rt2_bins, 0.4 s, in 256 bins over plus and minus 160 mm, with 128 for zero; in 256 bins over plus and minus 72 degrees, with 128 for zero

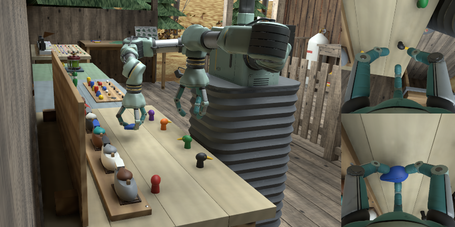R 458 -79 42, 0 0 -100, -85 53 0, 38, tips 0 -28 133, 22 11 132, -24 14 132. L 340 225 185, -1 0 -100, -71 -70 0, 46, tips 0 31 146, 27 -16 146, -27 -16 146. Base. Camera 829 1242 507, -36 -89 -28, -93 36 4

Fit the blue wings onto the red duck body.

0 164 57 149 128 128 74 214 128 130 126 126 127 126 130 126 126 128 128 128 128 128 128 171 128 128 128 128 128 128 128 128 128 128 128 128
